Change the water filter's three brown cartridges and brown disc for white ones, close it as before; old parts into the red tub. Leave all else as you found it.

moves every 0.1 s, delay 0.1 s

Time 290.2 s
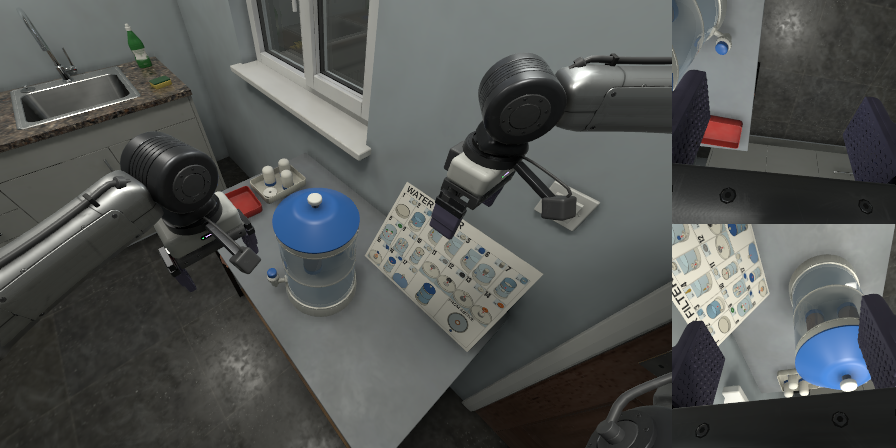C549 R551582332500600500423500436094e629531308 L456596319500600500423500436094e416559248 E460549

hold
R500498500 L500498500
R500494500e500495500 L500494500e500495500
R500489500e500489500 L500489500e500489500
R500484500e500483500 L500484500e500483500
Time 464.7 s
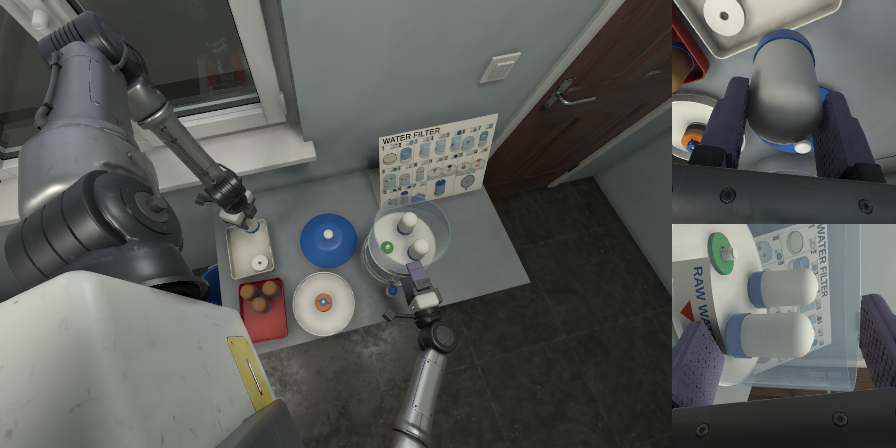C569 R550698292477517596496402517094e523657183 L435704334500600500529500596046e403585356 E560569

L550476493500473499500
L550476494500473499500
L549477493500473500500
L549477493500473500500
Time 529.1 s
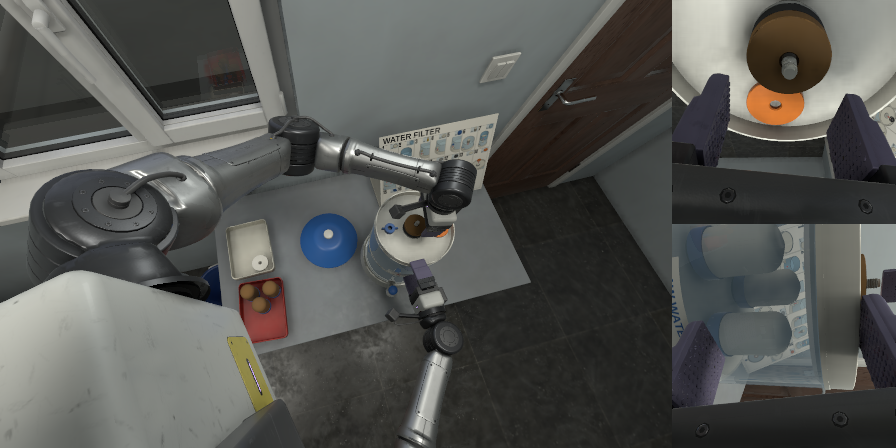C569 R551692292477517596496402517094e524657180 L556670318500600500497500600068e477623341 E560569

hold
hold
L500501500
L500502500
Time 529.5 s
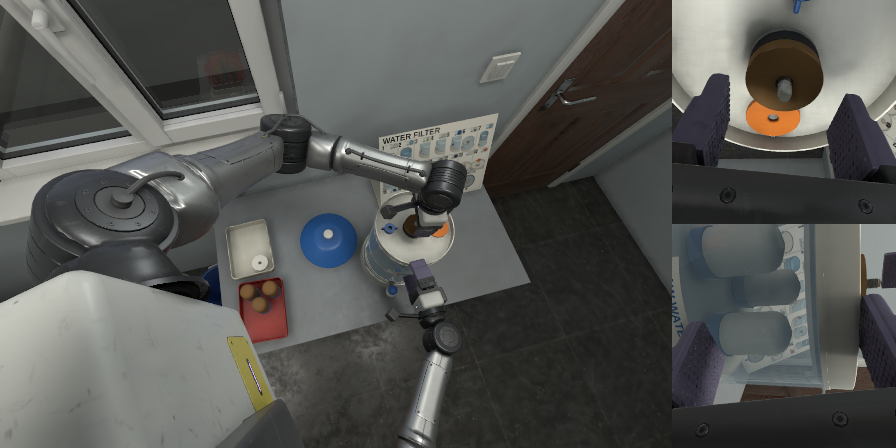C569 R551692292477517596496402517094e524657180 L552671318500600500497500600068e474623342 E560569

L500510500500497500500
L499518500500495500500
L499521499500496500500
L500519500500497500500
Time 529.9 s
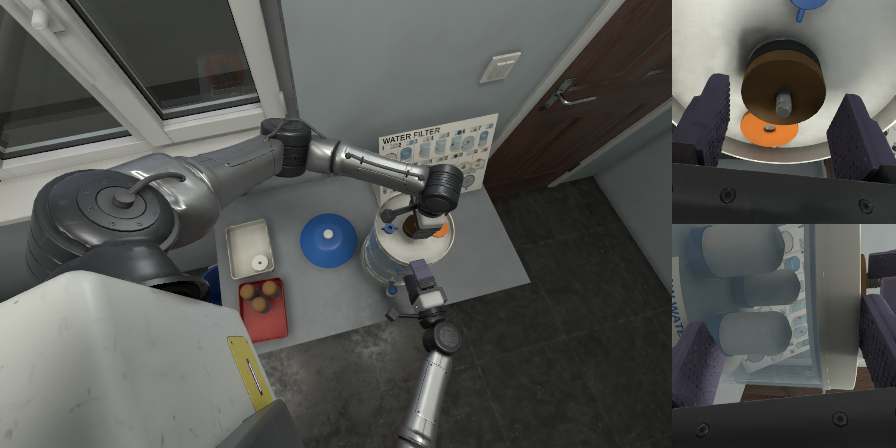C569 R551692292477517596496402517094e524657180 L552676318500600500492500600068e474625341 E560569

L500512499
hold
hold
L500500500500500500485
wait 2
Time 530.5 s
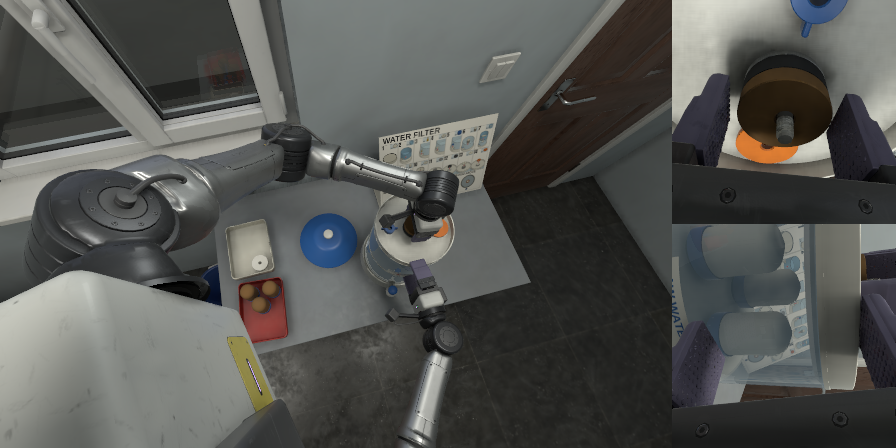C569 R551692292477517596496402517094e524657180 L552680318500600500490500600068e474627339 E560569

L499500500
hold
hold
L500499500
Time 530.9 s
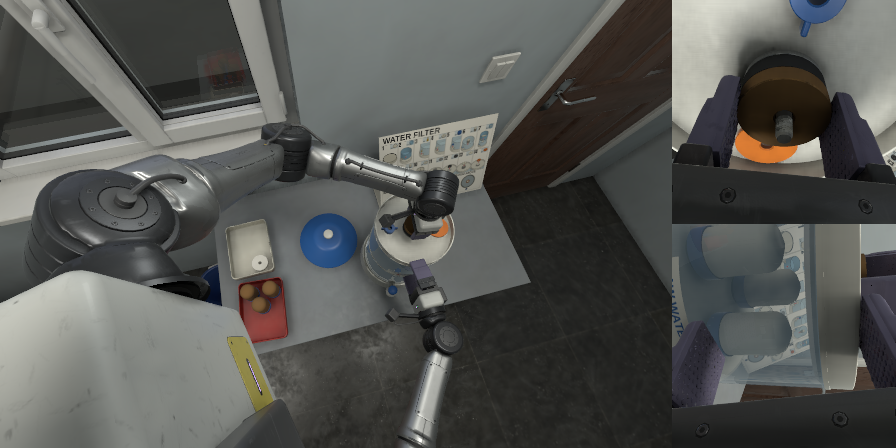C569 R551692292477517596496402517094e524657180 L552680318500600500491500600056e474627339 E560569

L500493500500500500497
L500486500
L499479500
L497475498500499500500
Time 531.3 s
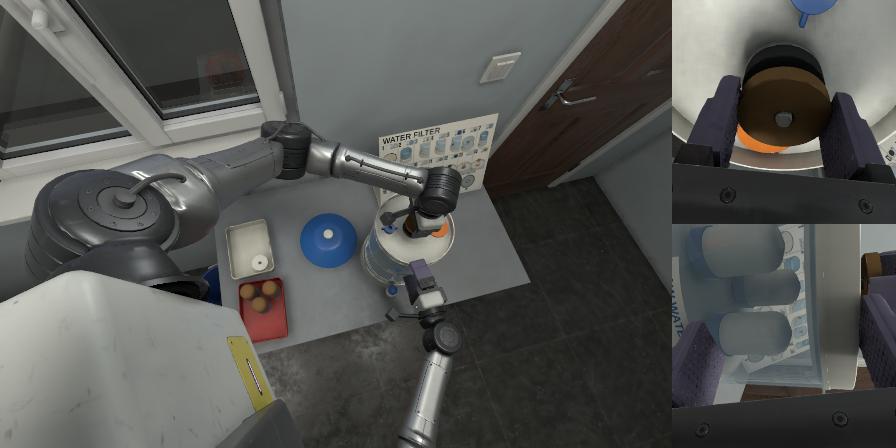C569 R551692292477517596496402517094e524657180 L552676318500600500490500600056e474626340 E560569

L489476493500496500500
L477481486500491500500e485497508
L464490480500486500500
L457497475500483500500
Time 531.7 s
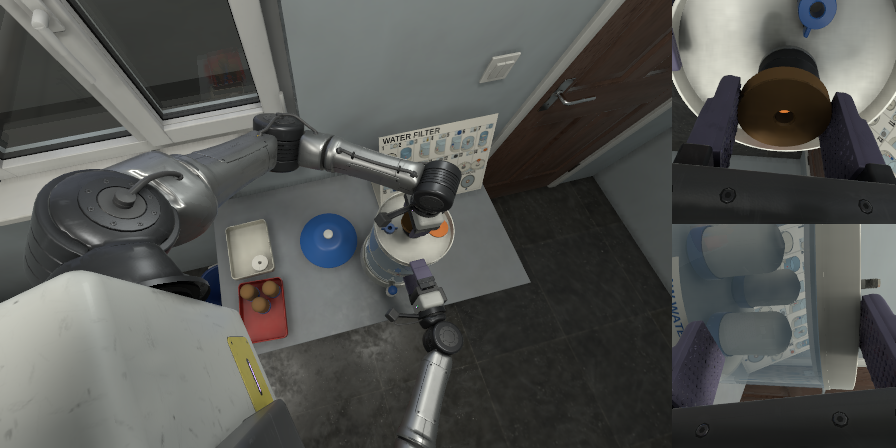C569 R551692292477517596496402517094e524657180 L546666314501600500481500598056e470624343 E560569

L453501472499482501500
L454501472499482500500
L453504473500482500500
L454507473500482500500
